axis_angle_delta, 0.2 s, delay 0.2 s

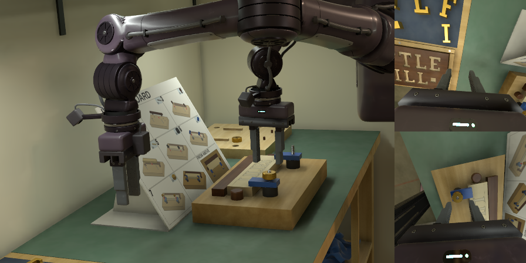R 324 106 129, 1 0 -100, 98 -18 1, 42. L 516 421 145, 0 0 -100, 0 -100 0, 42. Base. Camera 31 1461 514, 31 -92 -22, -95 -30 -6

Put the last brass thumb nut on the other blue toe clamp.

right position: 3.6 -9.3 -0.5; rotation: -0.02 0.12 -0.99 3.3
left position: 0.0 -0.1 0.0; rotation: 0.83 0.56 0.01 0.1
base: 0.0 0.0 0.0
